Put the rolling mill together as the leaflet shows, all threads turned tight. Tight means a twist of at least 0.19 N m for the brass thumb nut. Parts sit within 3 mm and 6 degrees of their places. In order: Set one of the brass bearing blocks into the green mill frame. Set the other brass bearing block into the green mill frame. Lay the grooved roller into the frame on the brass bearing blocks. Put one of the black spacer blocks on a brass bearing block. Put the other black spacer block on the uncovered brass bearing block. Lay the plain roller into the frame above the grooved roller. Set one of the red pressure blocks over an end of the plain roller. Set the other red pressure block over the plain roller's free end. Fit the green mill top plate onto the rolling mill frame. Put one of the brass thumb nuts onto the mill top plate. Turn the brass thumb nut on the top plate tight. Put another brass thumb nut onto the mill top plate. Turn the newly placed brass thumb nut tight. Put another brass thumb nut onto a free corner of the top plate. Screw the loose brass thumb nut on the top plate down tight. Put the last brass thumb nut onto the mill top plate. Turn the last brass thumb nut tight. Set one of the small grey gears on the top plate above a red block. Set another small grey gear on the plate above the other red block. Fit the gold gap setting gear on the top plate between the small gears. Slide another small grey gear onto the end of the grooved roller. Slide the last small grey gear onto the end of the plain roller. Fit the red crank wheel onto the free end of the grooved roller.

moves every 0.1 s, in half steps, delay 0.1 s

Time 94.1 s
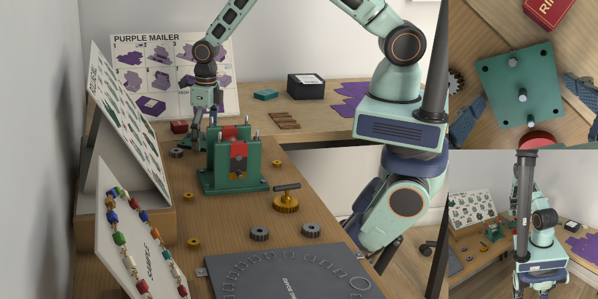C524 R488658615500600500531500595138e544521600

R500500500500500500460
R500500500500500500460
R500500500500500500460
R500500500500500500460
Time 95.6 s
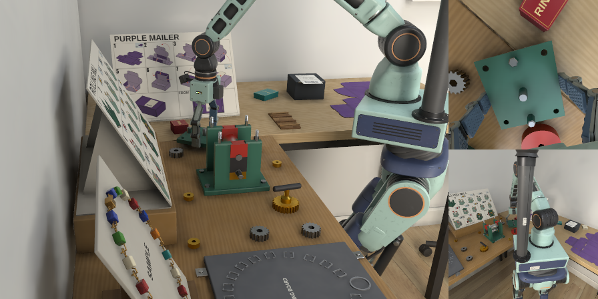C524 R488652615500600500537500593119e546519600

R506416483500534500500
R509420475500534500500e537460463
R511426468500534500500
R515428462500534500500
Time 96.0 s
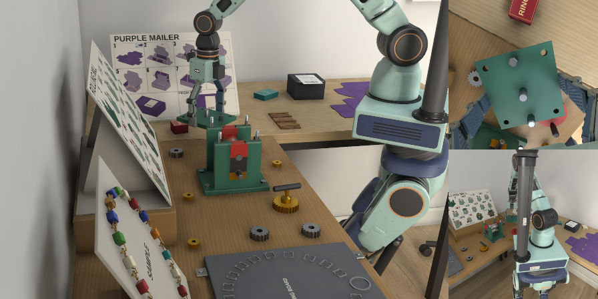C524 R489635610500600500560500580119e554509593

R515432457500534500500
R517436452499534498500
R517442448499534498500
R518446443500534500500
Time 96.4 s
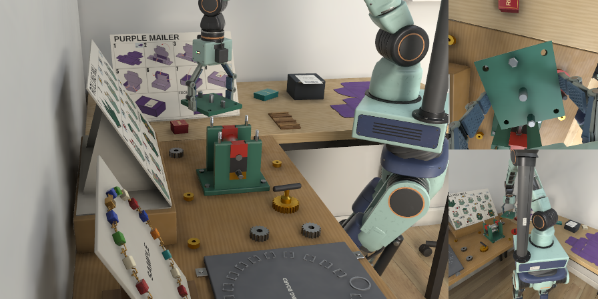C524 R493621600500600500579500561119e563501586

R520448438500534500500
R522452437500536500500
R523458434499536498500
R524462432497532499500
